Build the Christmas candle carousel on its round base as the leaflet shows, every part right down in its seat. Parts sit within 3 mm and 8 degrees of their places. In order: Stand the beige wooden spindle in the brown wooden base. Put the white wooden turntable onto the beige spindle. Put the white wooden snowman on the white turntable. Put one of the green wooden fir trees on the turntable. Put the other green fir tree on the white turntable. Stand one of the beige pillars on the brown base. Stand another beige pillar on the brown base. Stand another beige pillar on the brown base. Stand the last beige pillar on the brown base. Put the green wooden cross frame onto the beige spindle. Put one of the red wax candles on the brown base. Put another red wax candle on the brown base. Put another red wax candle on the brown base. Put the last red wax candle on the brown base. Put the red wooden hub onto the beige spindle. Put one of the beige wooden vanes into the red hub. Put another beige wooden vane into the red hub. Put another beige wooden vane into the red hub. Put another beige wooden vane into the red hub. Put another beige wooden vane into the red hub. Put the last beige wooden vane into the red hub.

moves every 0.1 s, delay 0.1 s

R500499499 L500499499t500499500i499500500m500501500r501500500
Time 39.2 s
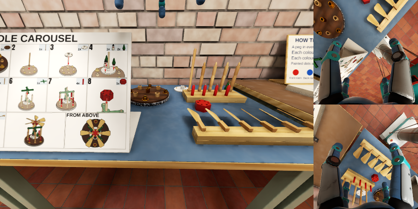C527 R605493306500600500401500515126t500427623i572500623m500572623r428500623e637470249 L501480314501600500599499486126t500573623i573500623m500427623r427500623e432446305 E508527

R505499495 L493498497501500500500t500491500i491500500m500509500r509500500e492497499
R514499488e509490481 L481498494t500488500i488500500m500512500r512500500e479490496
R523498481e514480468 L469497490502500500500t500489500i489500500m500511500r511500500e466490494
R530497475e514473459 L460496487504500499500t500492500i489500500m500511500r511500500
R534496472e512475455 L455496486504500499500t500494500i489500500m500511500r511500500
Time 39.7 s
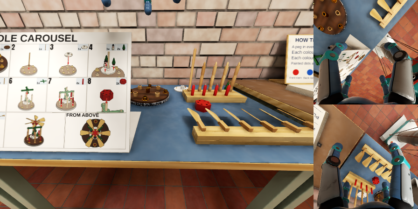C527 R613493301500600500401500515126t500427623i572500623m500572623r428500623e640466241 L491479311501600503599500486107t500560623i560500623m500440623r440500623e423443304 E508527

R536496471 L454496486504500500500t500495500i489500500m500511500r511500500
R532498473 L454497486505500500500t500495500i489500500m500511500r511500500
R527498478 L454497486505500500500t500494500i489500500m500511500r511500500
R517497485 L454497486504500500500t500492500i489500500m500511500r511500500
R507497493 L454496487504500499500t500491500i488500500m500512500r512500500
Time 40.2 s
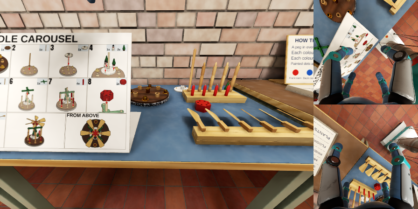C527 R630492287500600500401500515126t500427623i572500623m500572623r428500623e644456219 L465478304502599512599500486082t500551624i544500624m500456624r456500624e397443296 E508527

R502499498 L459497488503500500500t500491500i488500500m500512500r512500500
L465497490502500500500t500492500i488500500m500512500r512500500
L477497493t500488500i494500500m500506500r506500500
L490498496t500488500i494500500m500506500r506500500
L498499499t500488500
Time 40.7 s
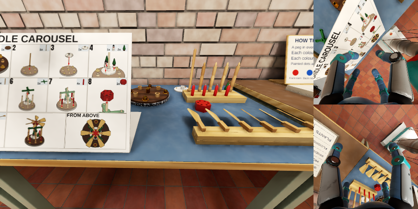C527 R631492286500600500401500515126t500427623i572500623m500572623r428500623e644455217 L447477299503599517599499486053t500536624i530500624m500470624r470500624e378444282 E508527

Lt500491497i483500494m500517494r517500494
Lt500496500i499500500m500501500r501500500
L500498499501500500500t500499500
Li507500502m500493502r493500502
hold
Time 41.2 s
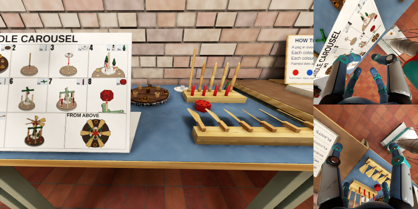C527 R631492286500600500401500515126t500427623i572500623m500572623r428500623e644455217 L447477299503598517599500486038t500527623i525500623m500475623r475500623e377444281 E508527

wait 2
R500498499
L499498499
R500497499
L500498499
hold
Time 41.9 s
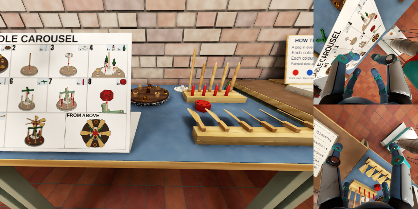C527 R631492286500600500401500515126t500427623i572500623m500572623r428500623e644455217 L447477299503598517599500486040t500527623i527500623m500473623r473500623e377444281 E508527

R500499499
B502500499
B511500490
B525499475
R501501503 B538499461
B542499457
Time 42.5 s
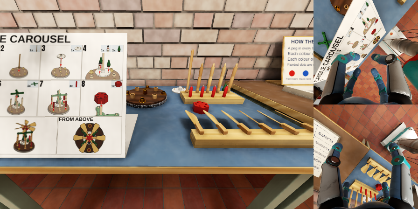C527 R631491286500600501401500515126t500427623i572500623m500572623r428500623e645455218 L447477299503598518599500486040t500527623i527500623m500473623r473500623e377444282 E508527

R500499499 B538499459
B527497476
R500498498
R498497498 B502495513
B500495519
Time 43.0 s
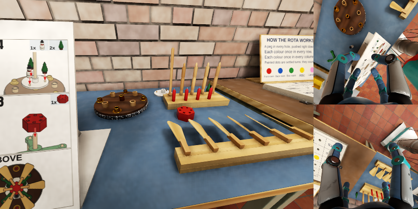C527 R631492286500600500401500515126t500427623i572500623m500572623r428500623e644455215 L447477299503599517599500486040t500527623i527500623m500473623r473500623e377444280 E508527

B500496526
L500500502 B500496536
R499499501 B500497546
B500499553
B500500559
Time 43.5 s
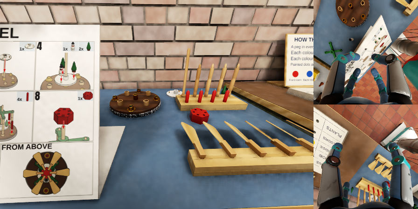C527 R630492286500600500401500515126t500427623i572500623m500572623r428500623e644455217 L447477299503598517599500486040t500527623i527500623m500473623r473500623e377444281 E508527

R500500501 L500499500500499500500 B500502566
L499499499 B501503572
B502506576
B501507579
R499499500 B501509580
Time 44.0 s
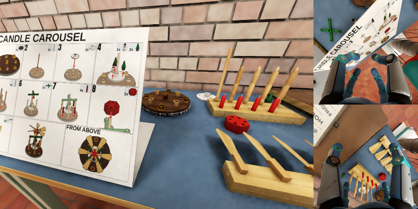C527 R630492287500600500401500515126t500427623i572500623m500572623r428500623e644455218 L447477298503598518599500487040t500527623i527500623m500473623r473500623e377444281 E508527

B501512578
B501515574
B501517570
B501519566
B502522561
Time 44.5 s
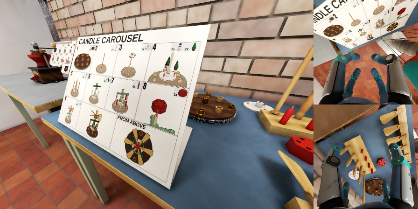C527 R630492287500600500401500515126t500427623i572500623m500572623r428500623e644455218 L447477298503598518599500487040t500527623i527500623m500473623r473500623e377444281 E508527

B503523559
B503525550
B503526537
R501499498 B504528528
R500499499 L500499500 B503529518
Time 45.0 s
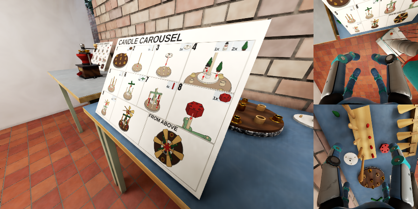C527 R630492287500600500401500515126t500427623i572500623m500572623r428500623e644455218 L447477298503598518599500487040t500527623i527500623m500473623r473500623e377444281 E508527

R500499500 B503530505
R501498497 L501498499
L500498499500501500500
R500498498
hold
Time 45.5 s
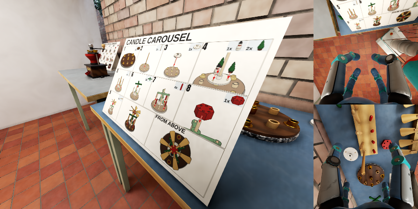C527 R630492286500600500401500515126t500427623i572500623m500572623r428500623e644455217 L447477299503598517599500486040t500527623i527500623m500473623r473500623e377444281 E508527

hold
hold
R496498511500499500500t500504500i496500500m500496500r504500500 B500500500
R492497521500497500500t500512500i488500500m500488500r512500500
R492499519
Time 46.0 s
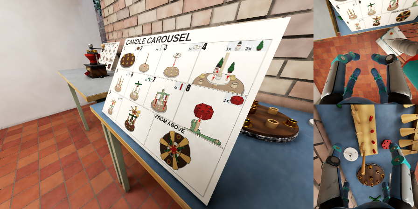C527 R630491288500600500401500514126t500428623i572500623m500571623r428500623e644456219 L447477299503598517599500486040t500527623i527500623m500473623r473500623e377444281 E508527

R495501512500499499500t500510499i490500499m500490499r510500499
R498501506500499499500t500507499i490500499m500490499r510500499
R499501501t500506500i489500500m500489500r511500500
Rt500505500i488500500m500488500r512500500
Rt500505500i487500500m500487500r513500500
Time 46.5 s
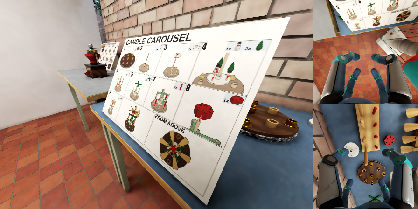C527 R627492294501600500401501511097t500444623i554500623m500554623r446500623e644459227 L447477299503598517599500486040t500527623i527500623m500473623r473500623e377444281 E508527

Rt500507500i488500500m500488500r512500500
Rt500508500i488500500m500488500r512500500
Rt500509500i488500500m500488500r512500500
Rt500509500i488500500m500488500r512500500
Rt500512500i488500500m500488500r512500500
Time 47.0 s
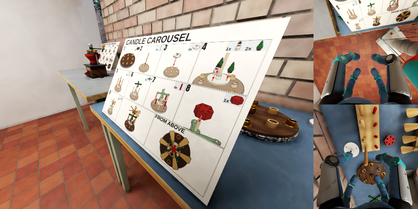C527 R627492294501600500401501511069t500454623i537500623m500537623r463500623e644459227 L447477299503598517599500486040t500527623i527500623m500473623r473500623e377444281 E508527

Rt500512500i488500500m500488500r512500500
Rt500512500i495500500m500495500r505500500
Rt500512500i494500500m500495500r505500500
Rt500510500i498500499m500498499r502500499
Rt500509496i482500493m500482493r518500493
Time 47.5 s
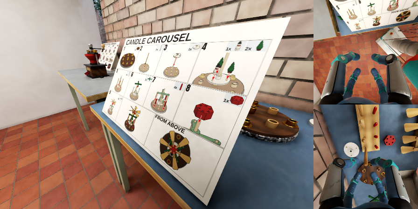C527 R627492294501600500401501511039t500472623i524500623m500524623r476500623e644459227 L447477299503598517599500486040t500527623i527500623m500473623r473500623e377444281 E508527

R500499500t500503500i498500500m500498500r502500500
R500507500500500501500t500509497i488500495m500488495r512500495
R500519499t500517492i480500487m500480487r520500487
R500526499t500498501i503500502m500503502r497500502
R500528499t500494504i511500506m500511506r489500506
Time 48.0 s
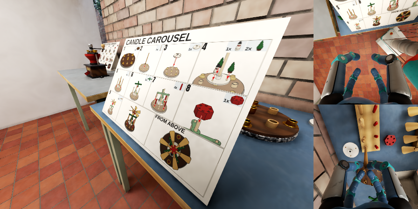C527 R627497294500600500401500511009t500486619i508500617m500509617r491500617e644461226 L447477299503598517599500486040t500527623i527500623m500473623r473500623e377444281 E508527

R500529499t500495506
R501511500t500501500i499500500m500499500r501500500
Rt500510495i485500493m500484493r515500493
Rt500504500i497500500m500497500r503500500
Rt500501502i500500502m500500502r500500502
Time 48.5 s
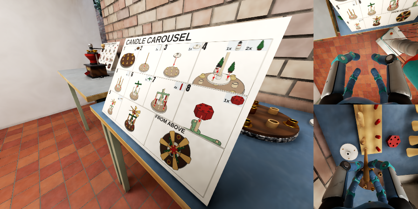C527 R627505294500600500401500511014t500485621i513500621m500513621r487500621e645463225 L447477299503598517599500486040t500527623i527500623m500473623r473500623e377444281 E508527

Rt500499500i499500500m500500501r501500500
Rt500509495i485500493m500486493r515500493
Rt500516490i477500485m500477485r523500485
R500499499i478500486r522500486
Rt500514492
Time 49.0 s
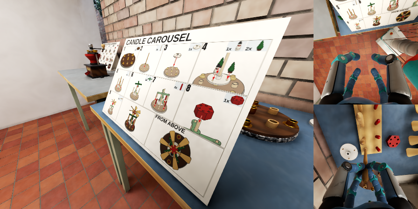C527 R627505294500600500401500511007t500489621i510500621m500509621r490500621e645463225 L447477299503598517599500486040t500527623i527500623m500473623r473500623e377444281 E508527

hold
hold
R500488499
R499478500
R497478503
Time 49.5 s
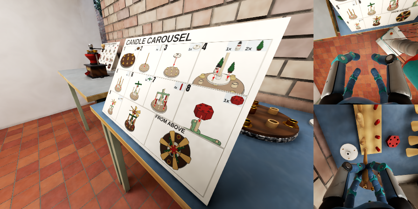C527 R627504294500600500401500511006t500489621i509500621m500509621r490500621e644462225 L447477299503598517599500486040t500527623i527500623m500473623r473500623e377444281 E508527

R493483508
R484485519
R476486528500501500500e489502538
R471488533e485493539
R468490535500501499500e481487539
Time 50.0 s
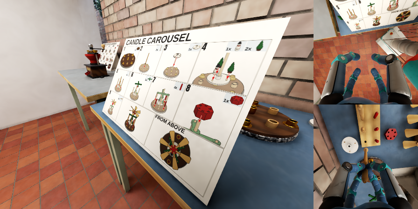C527 R621495302500600500401500512006t500489621i509500621m500509621r490500621e641462236 L447477299503598517599500486040t500527623i527500623m500473623r473500623e377444281 E508527

R466496534e479489538
R464500532501502500500e479496535
R462501528e478499533
R459499524e476493530
R459495521e474491529
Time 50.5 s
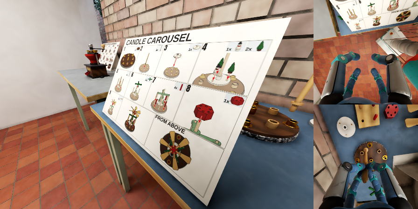C527 R602493321500600500401500514006t500489621i509500621m500509621r490500621e630458257 L447477299503598517599500486040t500527623i527500623m500473623r473500623e377444281 E508527

R463492519
R474497513500500500500
R484502507
R493503503
Rm500481488
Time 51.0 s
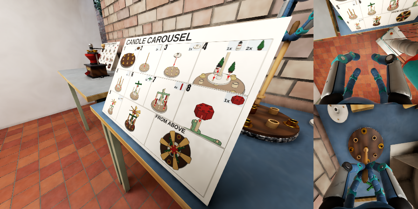C527 R585492330500600499401501514006t500489621i509500621m500509621r490500621e619456268 L447477299503598517599500486040t500527623i527500623m500473623r473500623e377444281 E508527

R500500499
hold
hold
hold
hold
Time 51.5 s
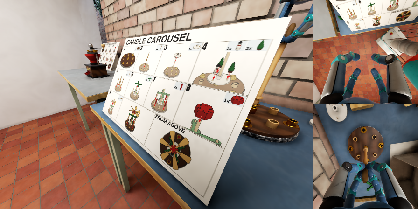C527 R585493330500600500401500514006t500489621i509500621m500509621r490500621e618456269 L447477299503598517599500486040t500527623i527500623m500473623r473500623e377444281 E508527

hold
hold
R500500499
R500502498
R499504498501500499500
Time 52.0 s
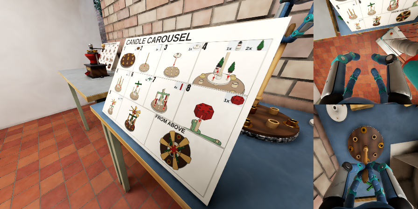C527 R585493330500600500401500514006t500489621i509500621m500509621r490500621e619456269 L447477299503598517599500486040t500527623i527500623m500473623r473500623e377444281 E508527

R499504499
R500504499
R500504499
R500504499
R500504499
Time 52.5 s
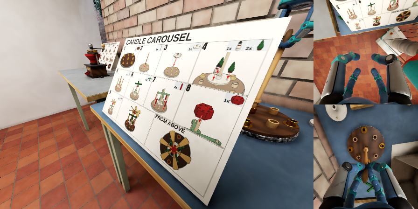C527 R584496330501600501401501514006t500489621i509500621m500509621r490500621e619458268 L447477299503598517599500486040t500527623i527500623m500473623r473500623e377444281 E508527

R500504499
R500504499
R500504499
R500504499
R500504499
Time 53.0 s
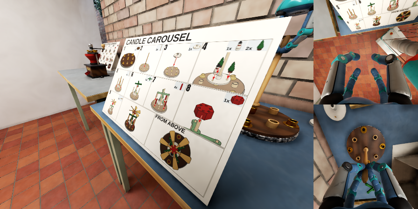C527 R585499330501600500401501514006t500489621i509500621m500509621r490500621e620459268 L447477299503598517599500486040t500527623i527500623m500473623r473500623e377444281 E508527

R500504499
hold
hold
Rt500512493i482499489m499484490r519499488
Rt500505497i492500496m500493496r508500496
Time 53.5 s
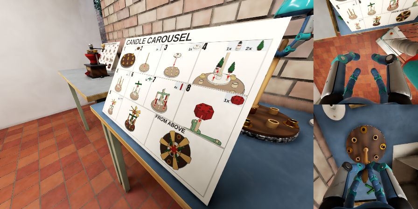C527 R585501330501600501401501514006t500489621i509500621m500509621r490500621e620460268 L447477299503598517599500486040t500527623i527500623m500473623r473500623e377444281 E508527

Rt500499500i501500500m500501500r499500500
Rt500498500i502500500m500502500r498500500
Rt500497500i503500500m500503500r497500500
Rt500497500i503500500m500503500r497500500
hold
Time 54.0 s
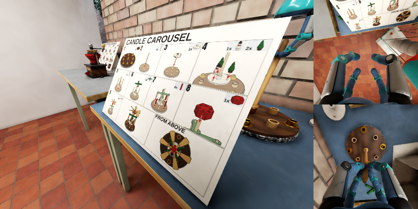C527 R585501330501600501401501514011t500486621i512500621m500511621r487500621e620460268 L447477299503598517599500486040t500527623i527500623m500473623r473500623e377444281 E508527

R499499499t500498501i504500501m500505501r496500501
Rt500497501i505500501m500506501r496500501
Rt500497501i505500501r496500501
Rm500504501r497500501
Rt500498501i502500501
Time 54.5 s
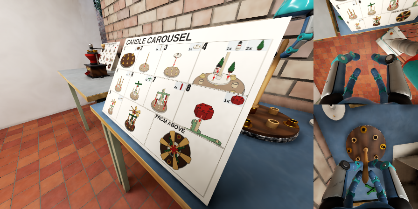C527 R584501330501600501401501514022t500482622i517500622m500517622r483500622e620460268 L447477299503598517599500486040t500527623i527500623m500473623r473500623e377444281 E508527

hold
hold
R500486499r499500500
R500475499
R500471499
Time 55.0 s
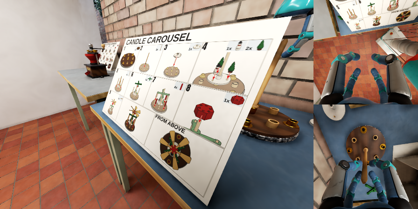C527 R584499330501600500401501514025t500480623i519500623m500519623r481500623e620459268 L447477299503598517599500486040t500527623i527500623m500473623r473500623e377444281 E508527

R502474497t500496500i504500500m500505500r496500500
R511483488502499497500t500490500i511500500m500511500r489500500e509484487
R521494479504499495500e521487475
R530506478507498493500e526495470
R537518482508497491500
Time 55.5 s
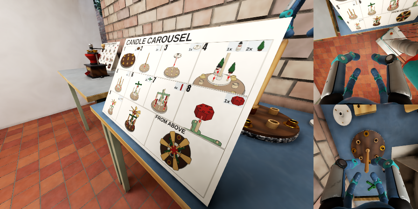C527 R589490325505600504401505514041t500472623i527500623m500527623r473500623e623452263 L447477299503598517599500486040t500527623i527500623m500473623r473500623e377444281 E508527

R539527490509497490500t500499500
R538532497510497489500
R538533499511496488500
R539533499511496488500
R540532498511496487500
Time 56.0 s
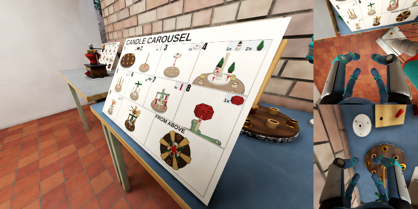C527 R611505321524594522403522510047t500470623i530500623m500530623r470500623e636456247 L447477299503598517599500486040t500527623i527500623m500473623r473500623e377444281 E508527

R541531495512496487500
R541529492512497488500
R541530490511497489500
R537534489509497490500
R532537489508497491500
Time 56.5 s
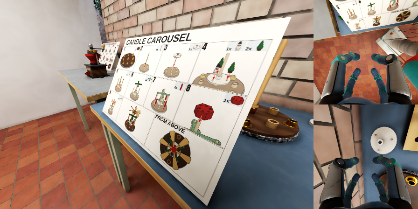C527 R634522319542580543410542511047t500470623i530500623m500530623r470500623e643462233 L447477299503598517599500486040t500527623i527500623m500473623r473500623e377444281 E508527

R521536492506498494500
R511532496504499496500
R504519499
R500506499
R500500499
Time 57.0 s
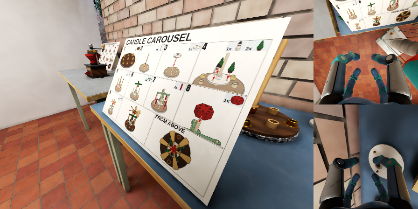C527 R644540316548571552414550512047t500470623i530500623m500530623r470500623e644470229 L447477299503598517599500486040t500527623i527500623m500473623r473500623e377444281 E508527

hold
hold
hold
R499505499
R499513500t500505500i495500500m500497500r504500500
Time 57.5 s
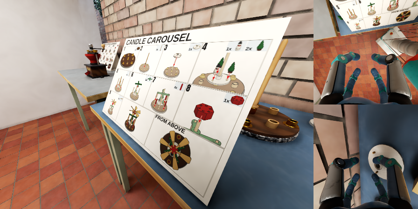C527 R644540316548571552414550512047t500470623i530500623m500530623r470500623e644470229 L447477299503598517599500486040t500527623i527500623m500473623r473500623e377444281 E508527

R500516500t500511500i489500500m500489500r511500500
R500515500t500505500i495500500m500496500r505500500
R500508499t500505498i492500497m500493498r507500498
Rt500506497i490500496m500490497r509500497
Rm500490497r509500497
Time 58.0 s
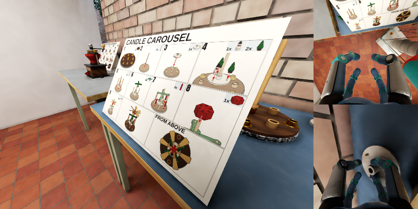C527 R644548316548571552414550512033t500478623i523500623m500524623r477500623e644474231 L447477299503598517599500486040t500527623i527500623m500473623r473500623e377444281 E508527

hold
Rm500492497r503500499
Rt500501500
hold
hold
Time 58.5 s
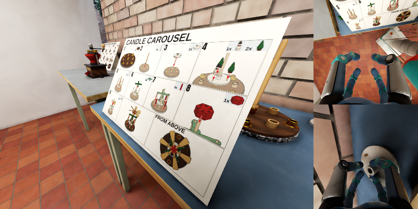C527 R644548316548571552414550512025t500484621i521500622m500522622r485500620e644474231 L447477299503598517599500486040t500527623i527500623m500473623r473500623e377444281 E508527

hold
hold
hold
hold
hold
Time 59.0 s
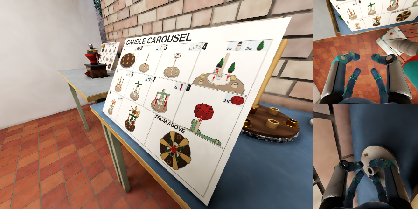C527 R644548316548571552414550512025t500484621i521500622m500522622r485500620e644474231 L447477299503598517599500486040t500527623i527500623m500473623r473500623e377444281 E508527

R498485500500497500500
R495471501500492500500
R488461503500486500500
R481456506500480501500e501473484
R477455507500476501500e500473483
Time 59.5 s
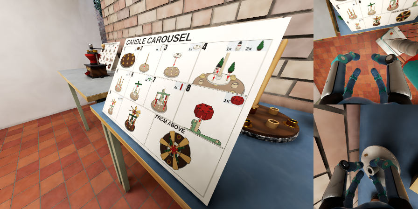C527 R641537317542571557414550502025t500484621i521500622m500522622r485500620e645468227 L447477299503598517599500486040t500527623i527500623m500473623r473500623e377444281 E508527

R476455507500474500500e499476483
R476456507500472500500
R475457507500470500500
R475458506500469500500
R474459506500469500500
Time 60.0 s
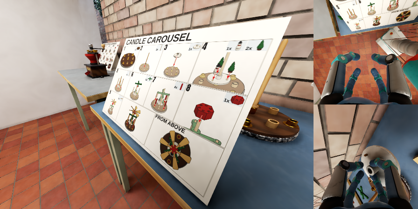C527 R627513321509571570423550459024t500484621i521500622m500522622r485500620e644455218 L447477299503598517599500486040t500527623i527500623m500473623r473500623e377444281 E508527

R474459505500469500500
R472460504500469500500
R469461505500469501500
R466463505500469501500
R461468507501470500500
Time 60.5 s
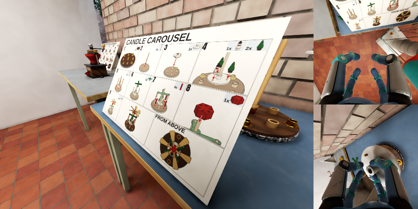C527 R611492324469571563458550424024t500484621i521500622m500522622r485500620e643452220 L447477299503598517599500486040t500527623i527500623m500473623r473500623e377444281 E508527

R458474508501472500500
R456482511500476500500
R458491513500480500500e488502538
R469500510500486500500
R481506505500492500500
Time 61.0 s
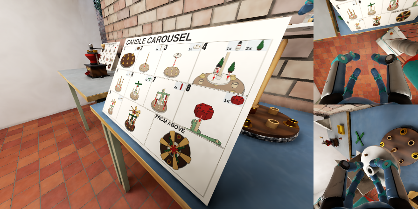C527 R588480329442571541499550413024t500484621i521500622m500522622r485500620e639454239 L447477299503598517599500486040t500527623i527500623m500473623r473500623e377444281 E508527

R492506501
hold
R500500499
hold
hold
